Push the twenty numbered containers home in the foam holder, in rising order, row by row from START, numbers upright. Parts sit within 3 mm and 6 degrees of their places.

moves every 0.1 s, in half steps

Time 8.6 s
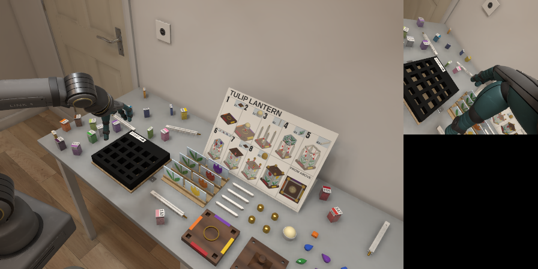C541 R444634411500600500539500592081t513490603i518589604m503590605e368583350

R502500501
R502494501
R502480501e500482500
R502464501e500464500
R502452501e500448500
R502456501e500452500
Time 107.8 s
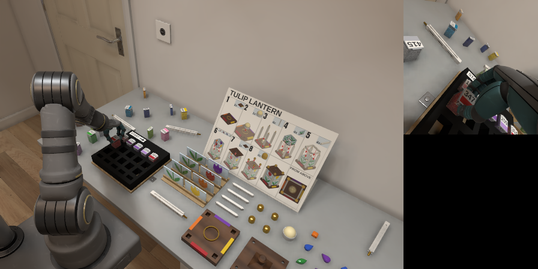C541 R423688458500600500560500580022t512521604i517555605m503555605e426586381

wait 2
R501504498t500512497i500492498m501496499
R503498500t500499500i500499500m500499500
R503492500i500501500m500501500
R501486498t500499500i500502500m500502500
R498474496t500499500i500502500m500502500
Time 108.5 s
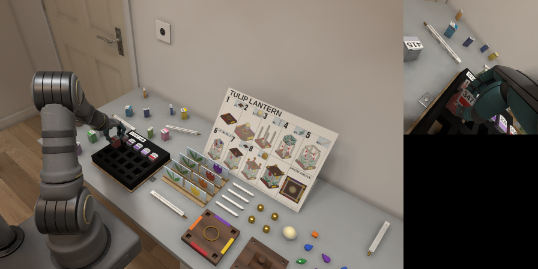C541 R424687458500600500560500580027t512518604i517558605m503558605e427586381

R493464489t500498500i500502500m500503500
R485468478t500493500i500508500m500508500
R476484466t501494500i501508500
R479504471t501496500i501506500
R488520483t501499500
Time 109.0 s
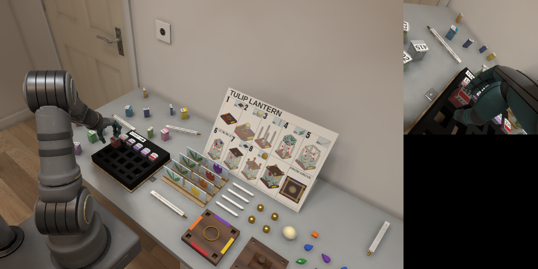C541 R420683453500600500560500580041t512512604i517566606m503566605e426583376

R499530494m501500500
R501536498
R501548498
R500556497i500499500
R500550497
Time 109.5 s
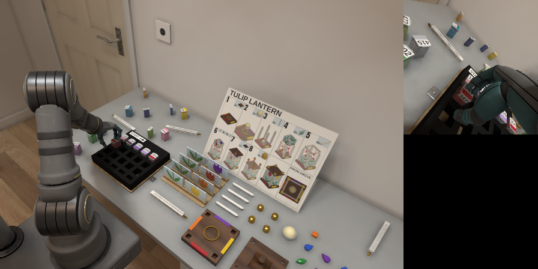C541 R420688453501600502560497580041t513512604i518566605m503566604e425585379

hold
R500530497i500499500
Rm501499501
hold
Ri500499501
R500510497t500496500i500504501m500505502
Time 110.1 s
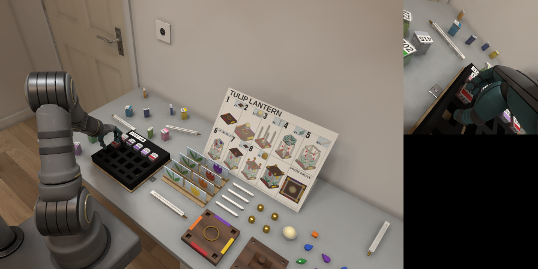C541 R420690453501600502560497580041t513512604i518566605m504566605e424586380

R500496497i500505501m500506502
R492474514495502503500i500506501m500507502
R477448543498504503500
R456438575499512502500i500501500m500502500
R437452603499522502500m500499499
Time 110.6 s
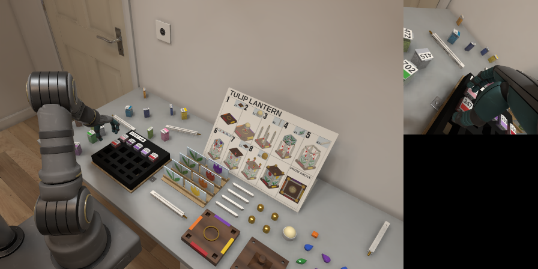C541 R415683460500600501563499578051t513509604i518571606m503572606e425586380

R426476620499532502500i500499499
R421496626499538502500m500499499
R434508606500536500500
R452518577502528501500
R474518543503518500500
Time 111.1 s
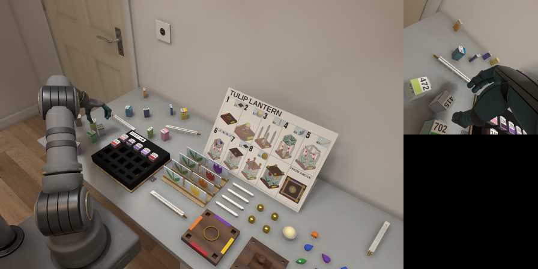C541 R402683482500600499579501561050t513508604i518571605m503571605e416606397

R488512521503510500500
hold
hold
hold
hold
R501522498t500506500i500494500m500495500
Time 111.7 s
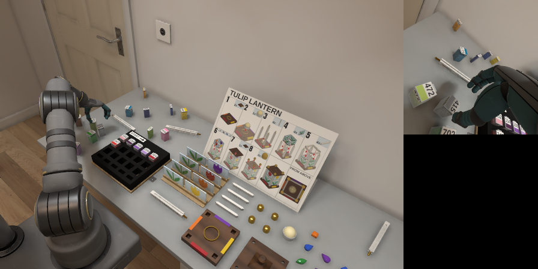C541 R401684484500600500581500559050t513508604i518571605m503571605e414611399

R500542500502500501500
R501556498m500495500
R502552501t500504500i500495500m500495500
R503540500t500504500i500495500m500495500
R503526500m500495500
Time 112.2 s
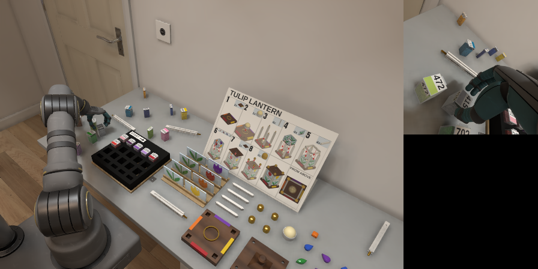C541 R400694484500600500581500559034t513516604i518562605m504562605e413615401

R503514500t500504500i500496500m500495500
Rt500504500i500496500m500495500
Rt500504500i500496500m500495500
Rt500504500i500496500m500495500
Rt500499500i500496500m500499500
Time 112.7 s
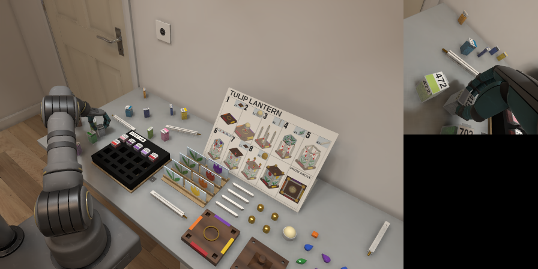C541 R401695484500600500581500559025t513519605i518557605m504556606e413616401

Rt500505499i500498499m500499499
R501492498t501514496i500493498m500496498
R501482498t502523493i500489496m500493497
R501462498499494502500t502523493i499487496
R501440498499486502500i499486496m500492497
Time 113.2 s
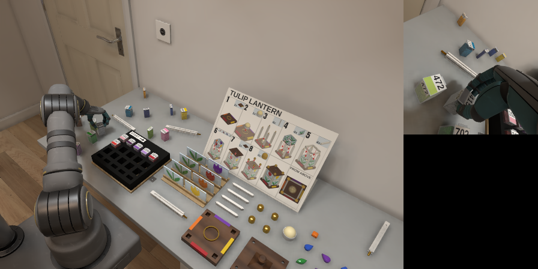C541 R400692484499600500580500560022t513521604i517556605m503556605e413614401

R507422495496468505500
R514410488492444507500e560416466
R528418474491422508500e584404452
R547436456489410507500
R561460439491404505500
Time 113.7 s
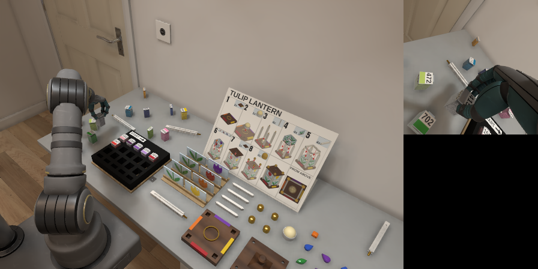C541 R405676479497600494546507588022t513521604i517556605m503556605e425598393

R569476429492402504500
R572488425493400502500
R573496423497400500500
R573500423502400501500
R573502423505402504500e654520438
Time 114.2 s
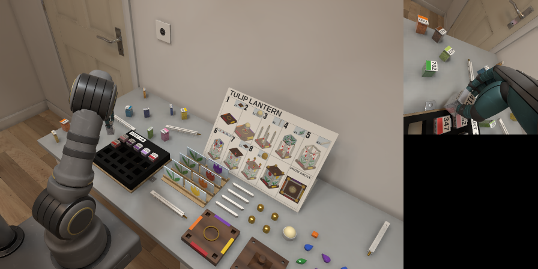C541 R419675463503599490478510597022t513521604i517556605m503556605e446588379

R572504425508402506500e672554440
R570508430511402509500
R557512443513412510500
R541516461511428511500
R523516480507452508500
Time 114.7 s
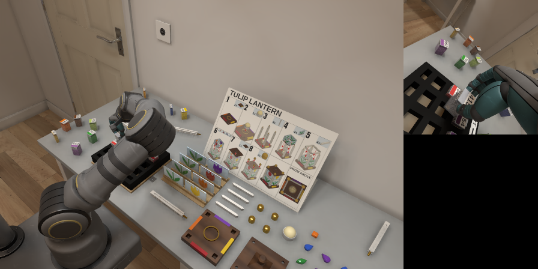C541 R431678452501600499426502567022t513521604i517556605m503556605e477602369

R512512491503474505500
hold
hold
hold
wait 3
R498500499t500522493
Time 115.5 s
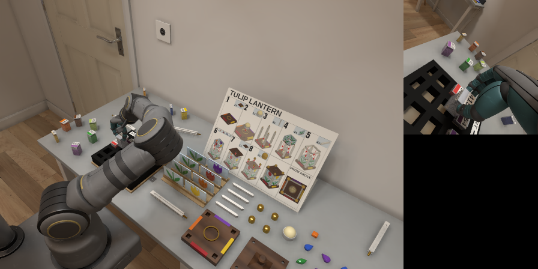C541 R432679451500600500421500561022t513521604i517556605m503556605e482607368

hold
hold
hold
R500512500496500502500
R500524500495498503500
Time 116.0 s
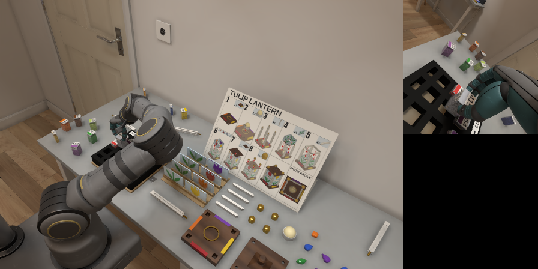C541 R431679451500600500421500561022t512521604i517556605m503556605e482608368

R500530500
R501526498
R501520498
R501520498
R501526498t503522493
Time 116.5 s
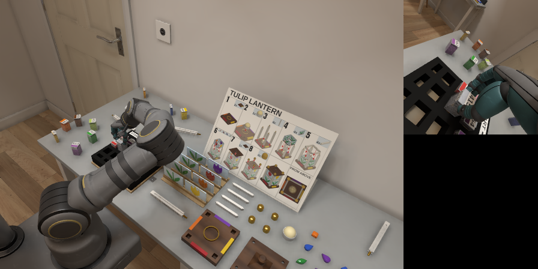C541 R431685451498600497420500560022t512521604i517556605m503556605e482611370

R500532500
R500530497
hold
hold
hold
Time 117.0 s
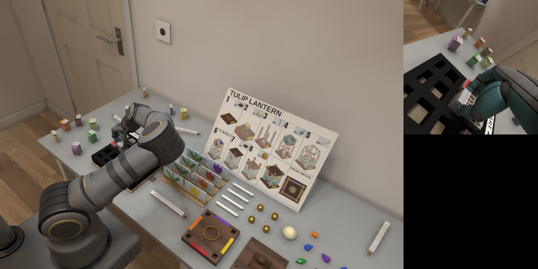C541 R431689451498600498420500560022t512521604i517556605m503556605e483612371

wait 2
R500502500t501511497i500493498m500496499
R500498500t501500500i500499500m500499500
R500492500t500499500i500501500m500501500
R501486498t500499500i500502500m500502500
R504476495503500500500t500499500i500502500m500503500
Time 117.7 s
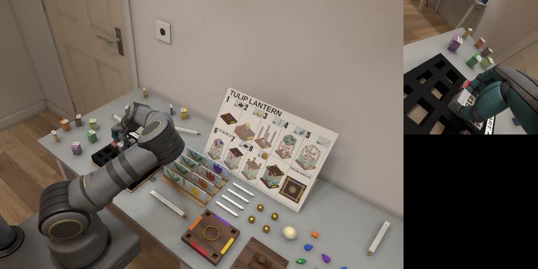C541 R431688451498600497420500560026t512519604i517557605m503557605e482612371

R510468490t500498500i500503500m500503500
R522472482504500498500t500493500i500507500m500507500
R533484475t500494500i500507500
R527504478
R517520485501500498500t501499500
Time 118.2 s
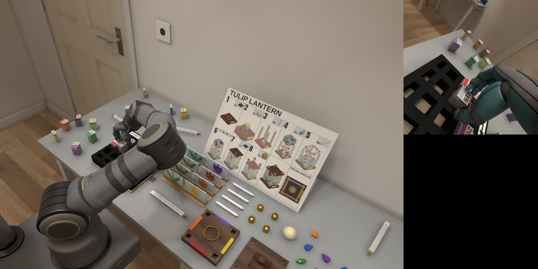C541 R435684447499600500420500560039t512513604i517565605m503565605e484609365

R507530495m501501500
R501532498
R501538498
R501542498
R501536498m500502501
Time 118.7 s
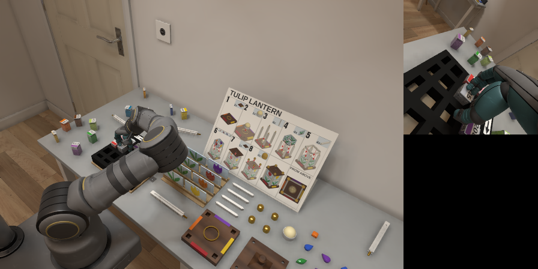C541 R436688447499600501420498560040t513513604i517565605m503564604e485611366

R501528498i501501501m500502502
hold
Rm500503502
hold
Ri501502501m500504502
R501510498t500495500i501507500m500509501
R501496498i501509500m500511501
